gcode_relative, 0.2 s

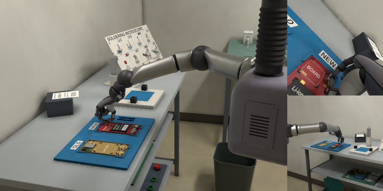R 660 -143 22, -6 7 -100, 98 19 -5, 5, tips 15 26 90, 15 50 92, 5 38 54, -8 35 49. Camera -53 769 586, 47 -80 -37, -87 -49 -4

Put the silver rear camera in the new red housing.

G91 G1 X-0.6 Y-0.3 Z-4.0 A1.8 B0.6 C0.9 S0.0
